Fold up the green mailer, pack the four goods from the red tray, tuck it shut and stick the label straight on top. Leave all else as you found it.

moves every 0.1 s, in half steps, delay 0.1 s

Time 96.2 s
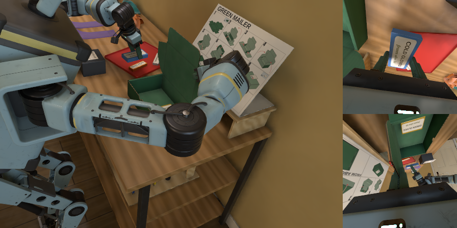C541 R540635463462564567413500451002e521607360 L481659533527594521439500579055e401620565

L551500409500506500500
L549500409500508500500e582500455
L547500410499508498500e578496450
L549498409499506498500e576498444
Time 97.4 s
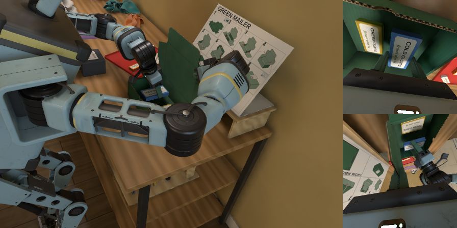C541 R540635463462564567413500451002e521607360 L507676485530594517449500586055e442629535

L500546500500500500517
L498524501
L498508501
hold
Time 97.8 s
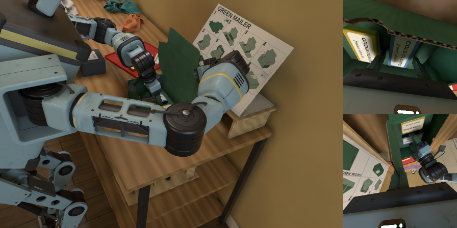C541 R540635463462564567413500451002e521606360 L507684485530594518449500586072e441634534

L500492500
L500456500
L501418502
L495402510e505448515
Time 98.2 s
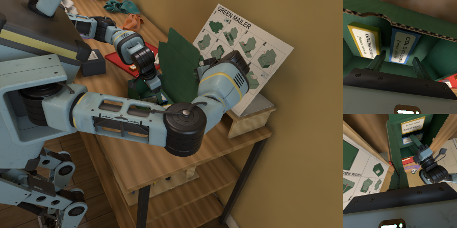C541 R540635463462564567413500451002e521606360 L507678485530594517449500586072e441632535

L487408523500498500497e497448522
L473436550500496500500e476466540
L460464575501492502500
L456486587501492502500
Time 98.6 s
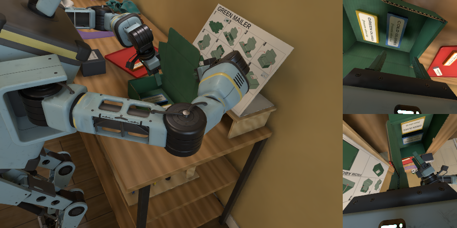C541 R540635463462564567413500451002e521606360 L502661493530594518448500585069e439622540

L454494589500492500496
L453500590500492500500
L452500588500492500500e423494554
L451502591501492502500e420490551
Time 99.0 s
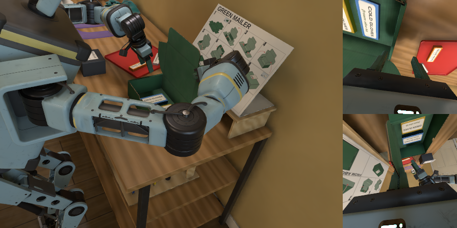C541 R540635463462564567413500451002e521607360 L492659513529594520442500582065e425622554

L452500588501492502496e421494542
L454502588500492500500e417496537
L456506589500490500500e418492532
L467522583498486501500e433502521
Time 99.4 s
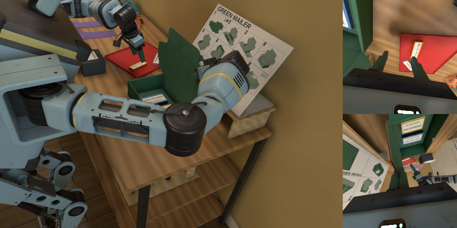C541 R540635463462564567413500451002e521606360 L481660533527594521438500578061e406621563

L482536572498482501500
L495548559501480502500
L503550541503482501500
L505530521502488499500
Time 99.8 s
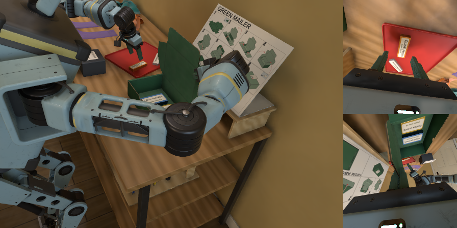C541 R540635463462564567413500451002e521606360 L478668548523594524428500569061e396623566

L503510508
hold
hold
L504522507
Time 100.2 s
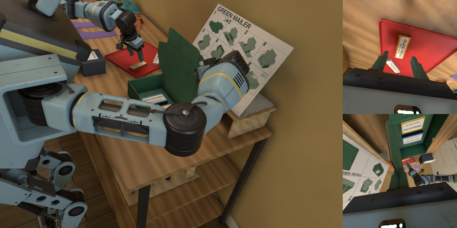C541 R540635463462564567413500451002e521606360 L478671550523594526425500566061e396624566

L510546516500498500500
L511552515
L509542514
L508534512
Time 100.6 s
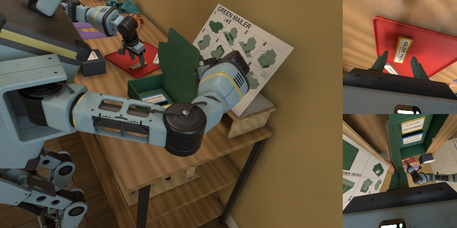C541 R540635463462564567413500451002e521606360 L480680553522594526425500566061e396628565

L507526508499498498500
L504516505
L501504502500500500500
hold
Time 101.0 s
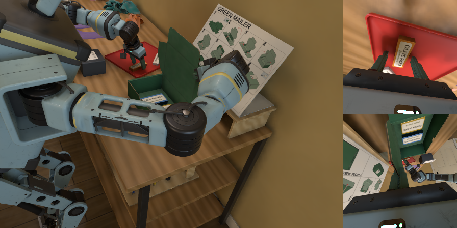C541 R540635463462564567413500451002e521606360 L481684554523594526424500565061e396630565

L500500500500500500460
L500500500500500500460e501492502
L500500500500500500460
L500500500500500500460
L498502501500500500466
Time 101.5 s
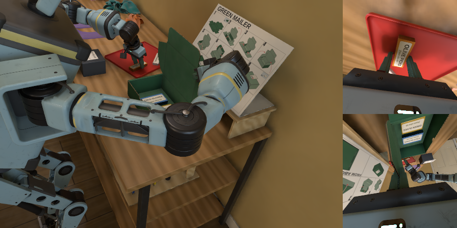C541 R540635463462564567413500451002e521606360 L481684554523594526424500565034e396629565

hold
hold
L500502500
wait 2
L499458498
L496412495500502500500
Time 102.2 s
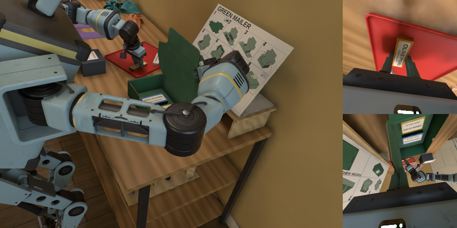C541 R540635463462564567413500451002e521606360 L481684554523594526424500565032e396629565

L490398478500508500500
L483410457501514502500
L488434434501518502500e517474501
L500458413500520500500e534482495
